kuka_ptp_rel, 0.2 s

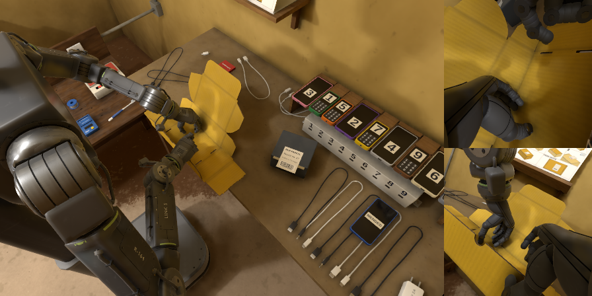R joints -8 39 -53 125 -33 -40 71, 338 -37 912, 33 35 -87, 87 24 43, 30, tips 13 9 91, 13 69 92, 6 36 63, -8 34 56, -18 33 50. L joints 34 35 -77 110 16 -64 47, 404 49 867, -4 8 -100, -86 50 8, 30, tips 13 -18 105, 18 -60 105, 3 -60 105, -10 -61 102, -23 -63 92. Torso joints 851. Base. Camera 167 -533 1668, 29 46 -84, 77 -64 -9

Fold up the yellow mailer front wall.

R: GRIP(30.2)
R: SET_index({index_x 0.1, index_y 0.5, index_z 1.0})
L: GRIP(41.2)
